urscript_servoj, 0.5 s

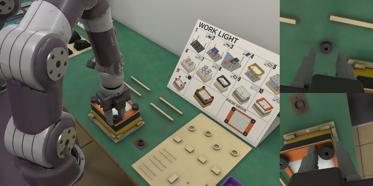R joints -28 13 38 114 0 15 122, 317 -54 897, 1 0 -100, -100 8 -1, 34. L joints -5 34 29 94 -1 22 7, 445 155 856, 1 1 -100, 1 -100 -1, 38. Torso joints 721. Base. Camera -6 -555 1543, 48 56 -67, 76 -65 0
servoj([-0.4838, 0.2257, 0.6617, 1.9827, 0.0017, 0.2626, 2.1377]) # right
rq_move(162) # right
servoj([-0.0934, 0.5966, 0.5020, 1.6473, -0.0170, 0.3862, 0.1239]) # left
rq_move(152) # left
set_torso([0.721])
set_base([0.000, 0.000, 0.0000])

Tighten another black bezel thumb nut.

servoj([-0.4839, 0.2203, 0.6642, 1.9849, -0.0029, 0.2620, 0.9256]) # right
set_base([0.000, 0.000, -0.0001])
